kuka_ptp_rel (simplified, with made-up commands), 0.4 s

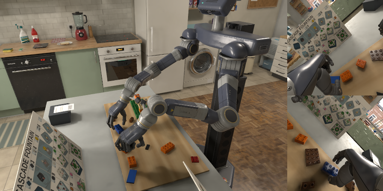R joints -9 68 -59 45 31 -64 37, 654 88 47, -1 0 -100, 97 24 -1, 46, tips 15 16 124, 24 77 125, 6 77 125, -10 40 66, -21 39 60. L joints 47 65 -58 68 49 -70 6, 646 346 98, 0 0 -100, -100 3 0, 31, tips 15 -15 108, 16 -79 109, 6 -43 74, -10 -40 66, -21 -39 60. Torso joints 565. Base. Camera 767 972 699, -25 -84 -47, -95 30 -3

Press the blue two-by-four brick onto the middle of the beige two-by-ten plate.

R: PTP_REL {A1 -0.21, A2 -1.74, A3 -0.26, A4 -1.09, A5 -1.04, A6 2.62, A7 0.00}
R: GRIP(33.4)
R: SET_thumb({thumb_x 0.2, thumb_y 5.3, thumb_z 0.1})
R: SET_index({index_x 0.0, index_y -7.6, index_z 0.0})
R: SET_middle({middle_x 0.0, middle_y -7.6, middle_z 0.0})
L: GRIP(31.1)
